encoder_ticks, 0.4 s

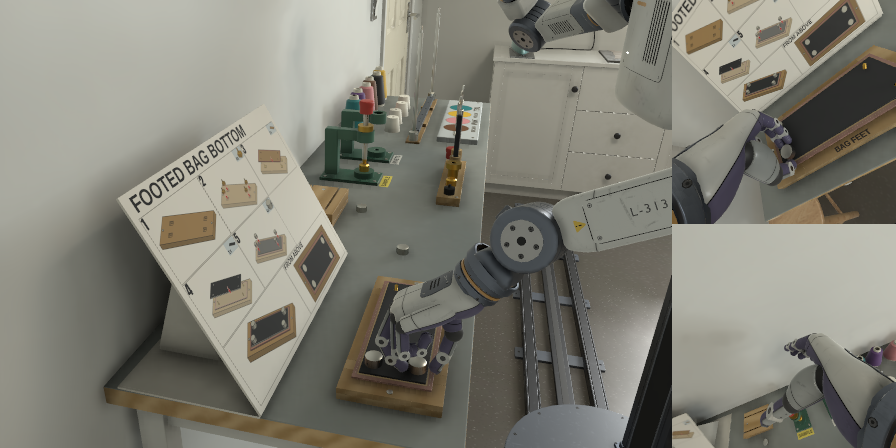R joints 39 64 4 116 -113 84 -91, 544 -362 459, 49 66 -57, 75 -65 -11, 96, tips 15 -12 123, 21 106 124, 4 106 125, -13 107 122, -28 104 102. L joints 66 80 -97 100 63 -25 24, 502 432 42, 0 0 -100, -98 20 0, 25, tips 14 -27 124, 23 -66 125, 7 -66 125, -9 -40 66, -21 -39 59. Torso joints 782. Base. Camera 576 1036 515, 5 -90 -43, -100 -6 2
2492,2771,2090,3373,762,3003,1013,96,15,-12,123,21,106,124,4,106,125,-13,107,122,-28,104,102,2795,2960,947,3187,2761,1763,2327,25,14,-27,124,23,-66,125,7,-66,125,-9,-40,66,-21,-39,59,782,0,0,2048

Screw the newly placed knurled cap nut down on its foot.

2492,2771,2090,3373,762,3003,1014,96,15,-12,123,21,106,124,4,106,125,-13,107,122,-28,104,102,2774,2932,968,3260,2436,1544,2892,25,15,-27,124,23,-66,125,7,-66,125,-10,-40,66,-21,-39,60,781,0,0,2048
